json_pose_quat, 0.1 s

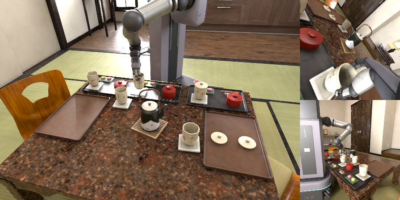R -51 -338 450, 0 0 -100, 71 -70 0, 63, tips 13 1 105, 20 77 105, 5 77 106, -9 36 47. Base. Camera 721 -991 996, -58 56 -58, 71 71 -3
{"arm": {"position": [-0.051, -0.338, 0.450], "rotation": [0.001, -0.923, -0.386, -0.003], "gripper": 0.063, "thumb": [0.013, 0.001, 0.105], "index": [0.020, 0.077, 0.105], "middle": [0.005, 0.077, 0.106], "ring": [-0.009, 0.036, 0.047]}, "base": [0.000, 0.000, 0.000]}

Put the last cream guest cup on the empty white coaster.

{"arm": {"position": [-0.052, -0.339, 0.442], "gripper": 0.049, "thumb": [0.013, 0.011, 0.105], "index": [0.020, 0.070, 0.106], "middle": [0.005, 0.072, 0.105]}}
